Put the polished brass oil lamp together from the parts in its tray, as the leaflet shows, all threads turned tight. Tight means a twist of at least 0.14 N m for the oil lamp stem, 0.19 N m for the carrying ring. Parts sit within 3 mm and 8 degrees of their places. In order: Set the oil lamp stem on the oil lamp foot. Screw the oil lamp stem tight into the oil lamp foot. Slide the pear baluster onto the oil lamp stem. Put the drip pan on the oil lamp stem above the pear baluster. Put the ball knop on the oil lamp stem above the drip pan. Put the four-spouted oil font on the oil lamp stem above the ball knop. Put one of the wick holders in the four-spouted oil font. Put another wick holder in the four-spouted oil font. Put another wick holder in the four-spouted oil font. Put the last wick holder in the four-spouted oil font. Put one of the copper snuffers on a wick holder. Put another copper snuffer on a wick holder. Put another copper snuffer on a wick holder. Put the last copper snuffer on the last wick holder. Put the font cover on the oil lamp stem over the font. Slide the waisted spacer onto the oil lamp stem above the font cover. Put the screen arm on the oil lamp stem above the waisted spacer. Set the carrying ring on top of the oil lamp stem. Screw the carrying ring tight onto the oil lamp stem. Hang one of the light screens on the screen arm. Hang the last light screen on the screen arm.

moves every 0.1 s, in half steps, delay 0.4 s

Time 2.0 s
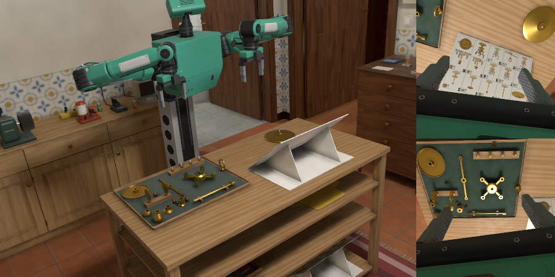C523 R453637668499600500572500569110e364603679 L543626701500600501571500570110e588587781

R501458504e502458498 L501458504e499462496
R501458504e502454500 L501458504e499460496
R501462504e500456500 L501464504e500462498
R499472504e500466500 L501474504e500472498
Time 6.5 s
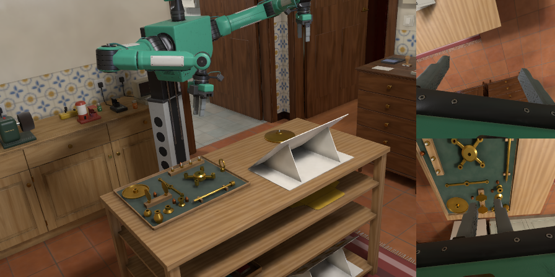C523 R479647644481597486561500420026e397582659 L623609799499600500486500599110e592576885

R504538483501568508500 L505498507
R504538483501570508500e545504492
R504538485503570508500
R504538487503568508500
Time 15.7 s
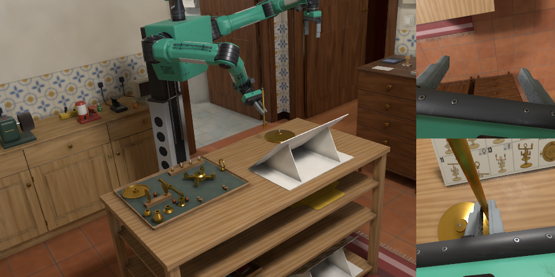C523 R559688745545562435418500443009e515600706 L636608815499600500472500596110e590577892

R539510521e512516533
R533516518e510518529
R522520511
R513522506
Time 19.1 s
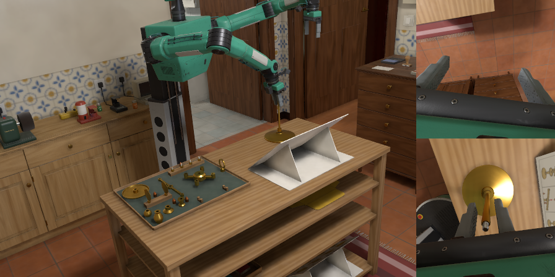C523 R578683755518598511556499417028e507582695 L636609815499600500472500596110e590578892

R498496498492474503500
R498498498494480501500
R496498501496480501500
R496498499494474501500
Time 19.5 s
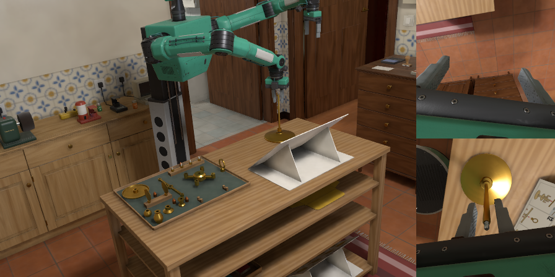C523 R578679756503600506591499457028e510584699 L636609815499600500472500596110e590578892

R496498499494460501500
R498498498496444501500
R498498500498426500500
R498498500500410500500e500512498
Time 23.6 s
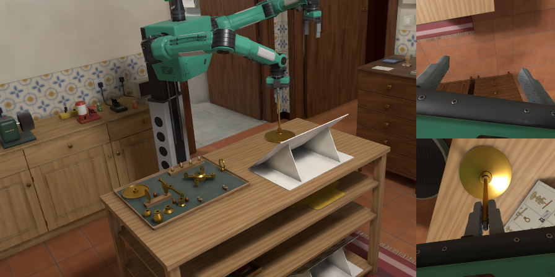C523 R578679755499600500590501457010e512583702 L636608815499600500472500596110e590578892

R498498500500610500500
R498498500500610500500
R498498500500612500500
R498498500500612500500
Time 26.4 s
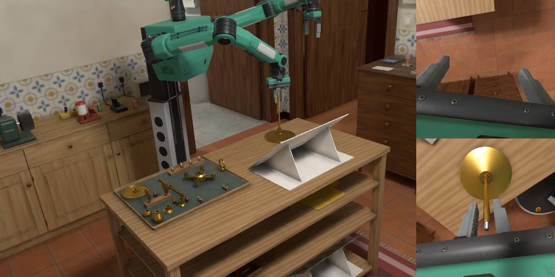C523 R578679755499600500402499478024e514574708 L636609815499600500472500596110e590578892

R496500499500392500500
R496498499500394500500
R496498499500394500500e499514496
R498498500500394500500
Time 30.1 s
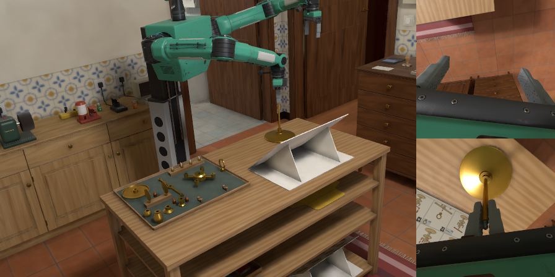C523 R578679755499600500532500595009e510591699 L636609815499600500472500596110e590577892

R498500500500612500500
R498500500500612500500
R498500500500612500500
R498500500500612500500
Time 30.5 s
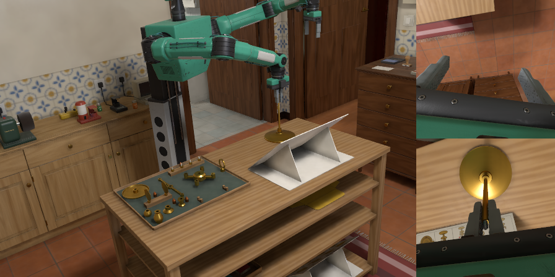C523 R578679755499600500592501540009e511589699 L636609815499600500472500596110e590577892

R498500500500612500500e506486511
R500500500500614500500
R500500500500614500500
R500500500500614500500
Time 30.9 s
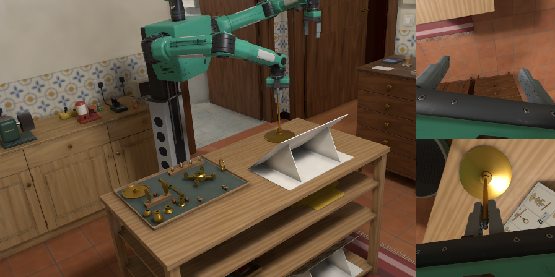C523 R578679755499600500592501460009e511587700 L636608815499600500472500596110e590577892

R500500500500612500500
R500500500500610500500
R500500500500612500500
R500500498500612500500e506482517
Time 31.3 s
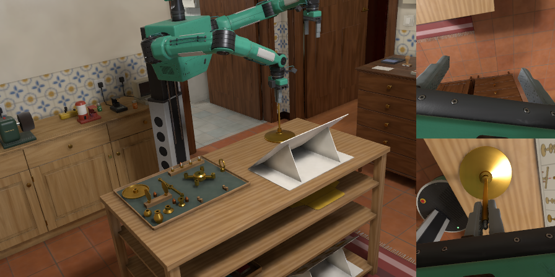C523 R577679755500600500532500405009e512583702 L636608815499600500472500596110e590577892

R500500498500614500500
R500500498500612500500
R500498498500612500500
R500498498500612500500
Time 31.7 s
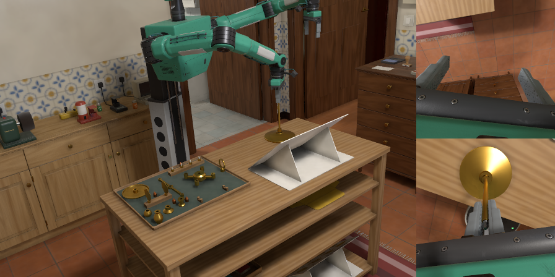C523 R577679755500600500452500412009e512580704 L636609815499600500472500596110e590577892

R500498498500614500500
R498498498500612500500
R498498498500580500500
R498498498500536500500
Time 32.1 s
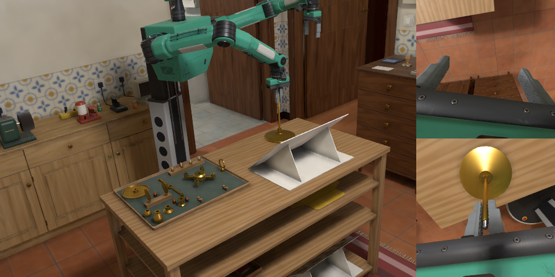C523 R578679755500600500403500475009e513575707 L636609815499600500472500596110e590578892

hold
hold
R498498498500500500515
hold
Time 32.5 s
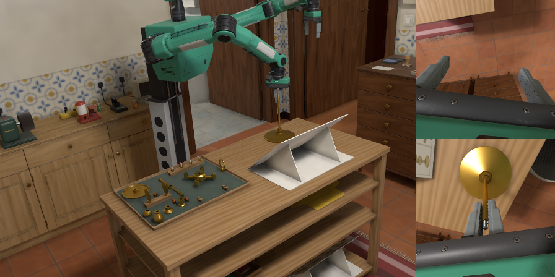C523 R578679755499600500412499548009e514571711 L636609815499600500472500596110e590578892

hold
hold
R496498501500486500500
R496498501500446500500
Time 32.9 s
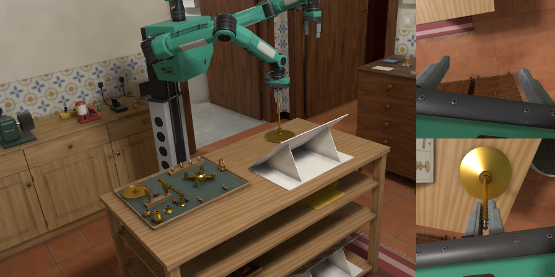C523 R578679755499600500414499551011e514571711 L636609815499600500472500596110e590578892

R496498501500412500500
R498498498500396500500
R498500498500394500500
R496500499500394500500e498522488
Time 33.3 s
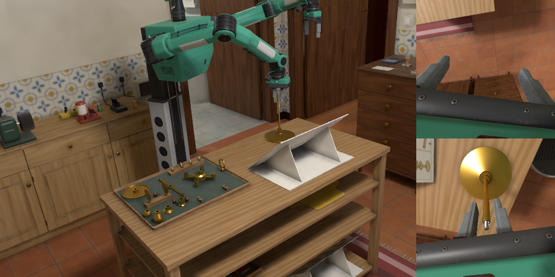C523 R578679755499600500412499548024e514571711 L636609815499600500472500596110e590578892

R496498501500394500500
R498496500500394500500
R498498498500394498500
R496500499502392500500
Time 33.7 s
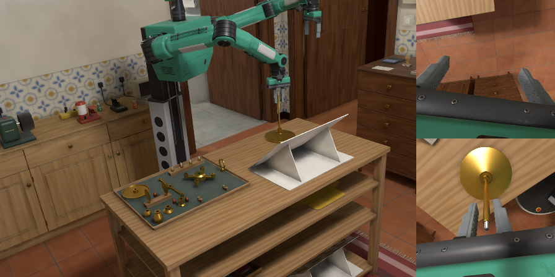C523 R578679755499600500402499479024e513576707 L636609815499600500472500596110e590578892

R496500501502392500500
R498498500500394500500
R496498501500394500500e500512498
R498498500500394500500
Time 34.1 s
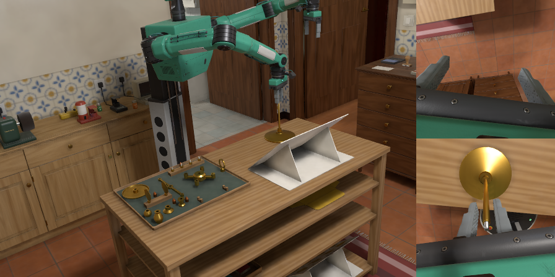C523 R578679755499600500446499416024e513580704 L636609815499600500472500596110e590577892

R496498501500392500500
R496498499500394500500
R496498499502394500500
R498498498502394500500
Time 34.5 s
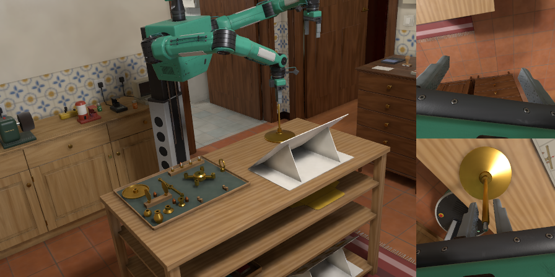C523 R578679755499600500521500402024e512583702 L636609815499600500472500596110e590577892

R498498500500392500500
R498498500500394498500e502508502
R496498501500394500500
R496498499500394500500
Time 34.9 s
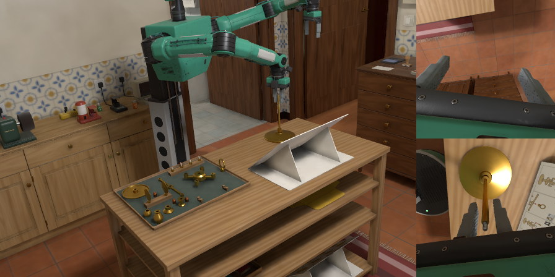C523 R578679755499600500584501446024e511587701 L636609815499600500472500596110e590578892

R496500499500394500500
R498498498500392500500
R498498500500392500500
R498498500500394500500
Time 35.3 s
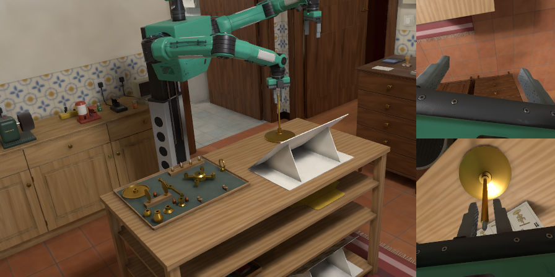C523 R578679755499600500598501522024e511588700 L636609815499600500472500596110e590577892

R496498501500392500500e500508500
R496498501500392500500
R496498501500406500500
R496500499500446500500
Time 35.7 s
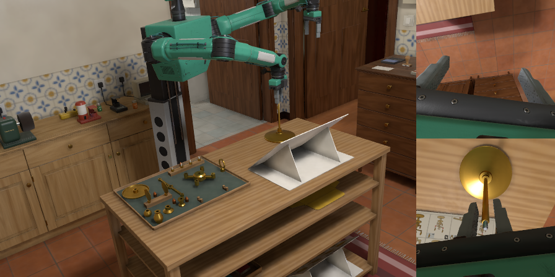C523 R578679755499600500553500585024e510591699 L636609815499600500472500596110e590577892

R498498498
hold
hold
R498498500500500500476
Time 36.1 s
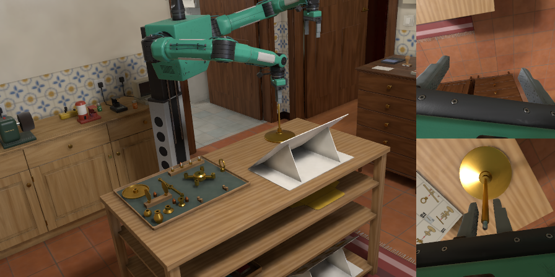C523 R578679755499600500480500598024e510593698 L636609815499600500472500596110e590577892

hold
hold
R496498499
R496498499500506500500
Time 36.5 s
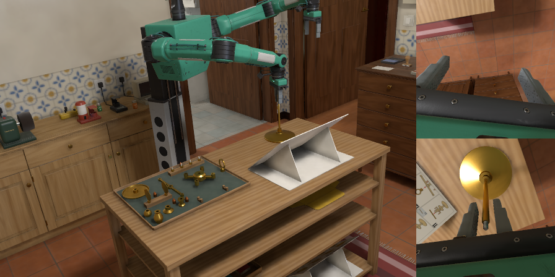C523 R578679755499600500473500596024e510593698 L636609815499600500472500596110e590577892

R496498499500520500500
R496500499500540500500
R496500499500572500500
R496500499500600500500
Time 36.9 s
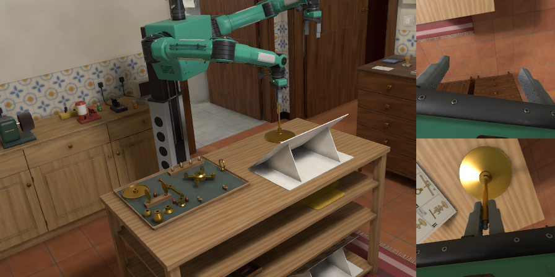C523 R578680755499600500473500596009e510593698 L636609815499600500472500596110e590577892

R496500501500610500500
R496500501500612500500
R496500501500612500500e503492506
R496500501500612500500
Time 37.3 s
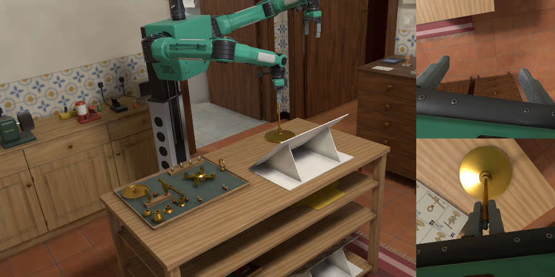C523 R578680755499600500513500599010e510593698 L636609815499600500472500596110e590577892

R496498501500612500500
R498498500500612500500
R498498500500612500500
R498498500500612500500
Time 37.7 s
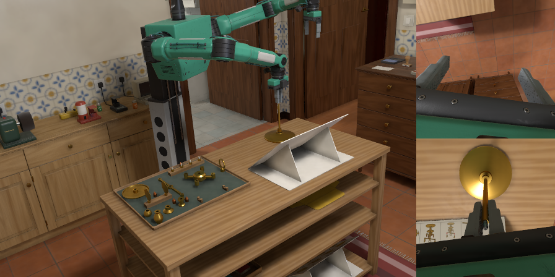C523 R578680755499600500582500558010e510591699 L636608815499600500472500596110e590577892

R498498500500612500500e505488509
R498498500500612500500
R498498500500614500500
R500498500500614500500
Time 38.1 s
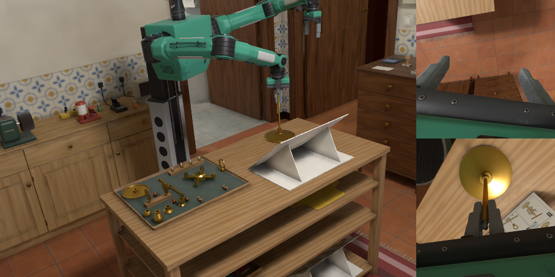C523 R578680755499600500598501479010e511590699 L636609815499600500472500596110e590577892

R500498500500612500500
R500498500500612500500
R500498500500612500500
R500498500500612500500e506488511
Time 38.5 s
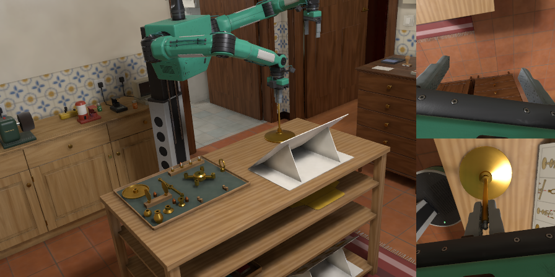C523 R577680755500600500551500414010e511587700 L636609815499600500472500596110e590577892

R500498498500612500500
R500498498500612500500
R500498498500614500500
R500498498500612500500e506484515
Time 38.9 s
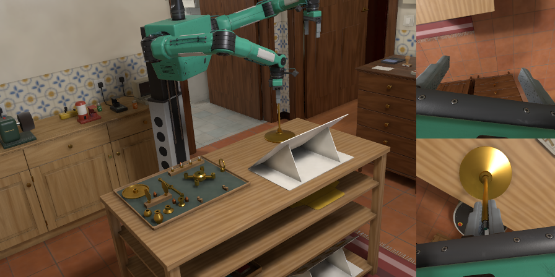C523 R577680755500600500471500404010e512585701 L636608815499600500472500596110e590577892

R500498498500612500500
R500498498500612500500
R500498498500612500500
R498498498500600500500
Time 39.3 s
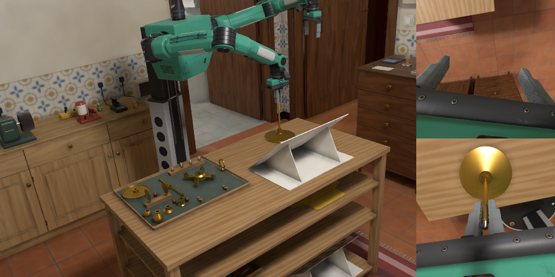C523 R577680755500600500410500457010e512581703 L636609815499600500472500596110e590577892

R498498498500558500500
R498498498500520500500
hold
hold
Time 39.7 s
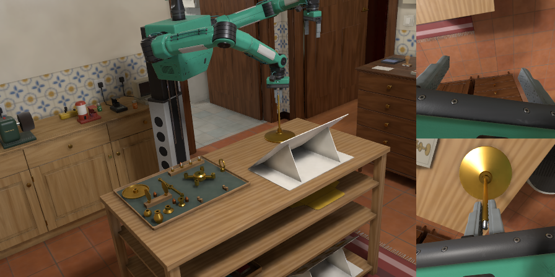C523 R578680755499600500407499536010e513577706 L636609815499600500472500596110e590577892

R498498498500498500514
hold
R498498498500500500500
hold
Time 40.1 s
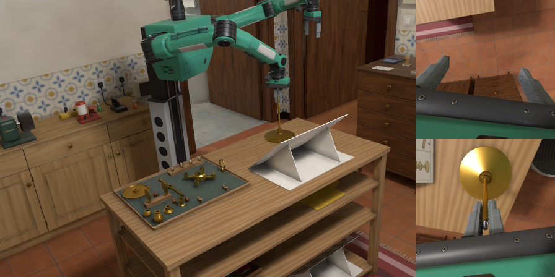C523 R578680755499600500414499551010e514576707 L636609815499600500472500596110e590577892

R496498501500488500500
R496498501500448500500
R496498501500410500500
R496498499500396500500
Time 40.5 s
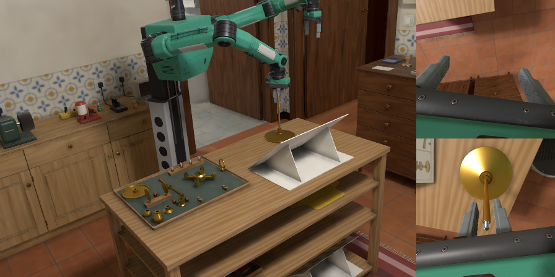C523 R578680755499600500414499550024e514576707 L636609815499600500472500596110e590577892

R496498499500394500500
R498498498500392500500
R498498500500392500500e499520494
R496498501502394500500
